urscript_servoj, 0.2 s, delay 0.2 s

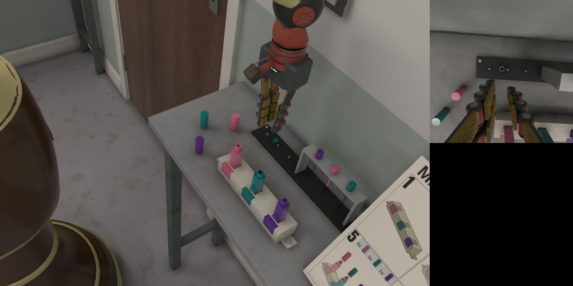R joints 31 30 28 79 1 42 -34, 589 -329 98, 2 0 -100, 5 -100 1, 19. Torso joints 261. Base. Camera 92 -730 729, 43 50 -76, 81 -59 7
servoj([0.5372, 0.5242, 0.4841, 1.3732, 0.0108, 0.7359, -0.5975])
rq_move(219)
set_torso([0.261])
set_base([0.000, 0.000, 0.0000])

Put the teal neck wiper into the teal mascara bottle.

servoj([0.5135, 0.6175, 0.4805, 1.2957, 0.0180, 0.7084, -0.8161])
